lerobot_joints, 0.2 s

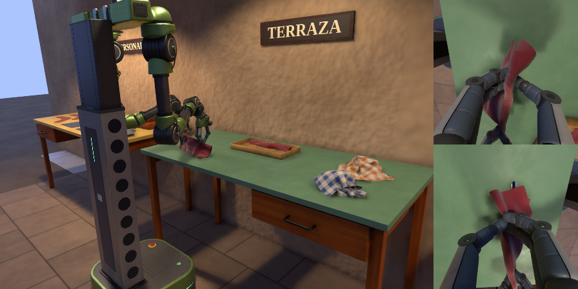R joints -29 -5 117 -19 -76 -152, 445 -58 890, 0 0 -100, -100 0 0, 0, tips 0 -6 143, 12 4 144, -12 6 146. L joints -23 -10 121 -18 -75 -154, 434 108 889, 0 1 -100, 100 8 0, 0, tips 0 16 143, 12 1 145, -12 -1 145. Torso joints 660. Base. Camera -742 -1417 1355, 67 70 -26, 72 -70 -4
{"right_j1.pos": -28.9, "right_j2.pos": -5.4, "right_j3.pos": 116.7, "right_j4.pos": -18.5, "right_j5.pos": -75.8, "right_j6.pos": -152.5, "right_grip.pos": 0, "right_thumb_x.pos": 0.0, "right_thumb_y.pos": -6.5, "right_thumb_z.pos": 143.3, "right_index_x.pos": 11.5, "right_index_y.pos": 4.1, "right_index_z.pos": 143.9, "right_middle_x.pos": -11.5, "right_middle_y.pos": 5.6, "right_middle_z.pos": 145.7, "left_j1.pos": -23.2, "left_j2.pos": -9.7, "left_j3.pos": 120.6, "left_j4.pos": -18.4, "left_j5.pos": -75.2, "left_j6.pos": -153.6, "left_grip.pos": 0, "left_thumb_x.pos": 0.0, "left_thumb_y.pos": 15.9, "left_thumb_z.pos": 143.2, "left_index_x.pos": 11.5, "left_index_y.pos": 0.5, "left_index_z.pos": 145.4, "left_middle_x.pos": -11.5, "left_middle_y.pos": -1.2, "left_middle_z.pos": 144.5, "t1.pos": 659.9, "forward.pos": 0.0, "left.pos": 0.0, "turn_left.pos": 0.0}

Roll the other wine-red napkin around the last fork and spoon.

{"right_j1.pos": -28.2, "right_j2.pos": -4.6, "right_j3.pos": 114.2, "right_j4.pos": -18.3, "right_j5.pos": -73.8, "right_j6.pos": -152.5, "right_grip.pos": 0, "right_thumb_x.pos": 0.0, "right_thumb_y.pos": -1.5, "right_thumb_z.pos": 140.9, "right_index_x.pos": 11.5, "right_index_y.pos": 3.0, "right_index_z.pos": 143.5, "right_middle_x.pos": -11.5, "right_middle_y.pos": -1.0, "right_middle_z.pos": 142.9, "left_j1.pos": -22.7, "left_j2.pos": -9.3, "left_j3.pos": 118.5, "left_j4.pos": -18.3, "left_j5.pos": -73.3, "left_j6.pos": -153.3, "left_grip.pos": 0, "left_thumb_x.pos": 0.0, "left_thumb_y.pos": 10.1, "left_thumb_z.pos": 141.2, "left_index_x.pos": 11.5, "left_index_y.pos": 6.0, "left_index_z.pos": 142.8, "left_middle_x.pos": -11.5, "left_middle_y.pos": 1.6, "left_middle_z.pos": 143.1, "t1.pos": 660.0, "forward.pos": 0.0, "left.pos": 0.1, "turn_left.pos": 0.0}
